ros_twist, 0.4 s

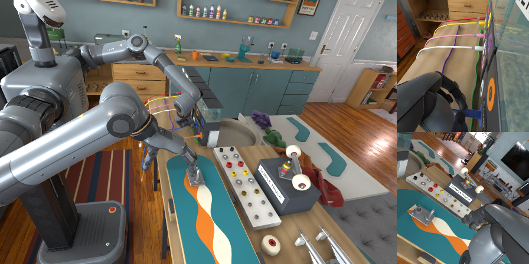R 446 -420 1174, 0 0 -100, 100 0 0, 96, tips 17 -13 122, 29 106 123, 6 107 125, -18 107 121. L 616 64 977, 56 3 -83, 50 -81 31, 0, tips 15 -39 107, 24 -54 111, 6 -45 63, -14 -43 56. Base. Camera 393 -826 1570, 24 79 -56, 97 -21 12

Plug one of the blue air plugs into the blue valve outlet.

right_twist: {linear: {x: 0.000, y: 0.000, z: 0.000}, angular: {x: 0.00, y: 0.00, z: 0.00}}
right_gripper: {position: 0.096}
right_thumb: {thumb_x: 0.000, thumb_y: 0.000, thumb_z: 0.000}
right_index: {index_x: 0.000, index_y: 0.000, index_z: 0.000}
right_middle: {middle_x: 0.000, middle_y: 0.000, middle_z: 0.000}
right_ring: {ring_x: 0.000, ring_y: 0.000, ring_z: 0.000}
left_twist: {linear: {x: 0.000, y: 0.000, z: 0.000}, angular: {x: 0.00, y: 0.00, z: 0.00}}
left_gripper: {position: 0.000}
left_thumb: {thumb_x: 0.000, thumb_y: 0.000, thumb_z: 0.000}
left_index: {index_x: 0.000, index_y: 0.000, index_z: 0.000}
left_middle: {middle_x: 0.000, middle_y: 0.000, middle_z: 0.000}
left_ring: {ring_x: 0.000, ring_y: 0.000, ring_z: 0.000}
cmd_vel: {linear: {x: 0.000, y: 0.000}, angular: {z: 0.000}}
